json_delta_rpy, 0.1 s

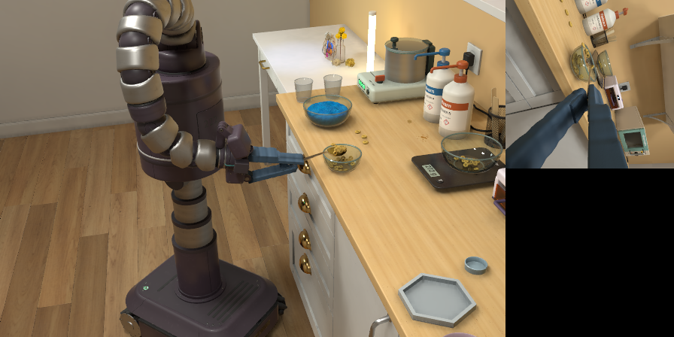R 526 -127 54, 74 65 -17, 24 -1 97, 3. Camera 1255 -1300 831, -52 69 -50, 82 57 -5

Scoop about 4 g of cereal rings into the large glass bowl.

{"arm": {"position": {"x": 3.4, "y": -1.2, "z": 1.8}, "rotation": {"roll": 0.9, "pitch": -2.4, "yaw": 0.4}, "grip": 0.00}}
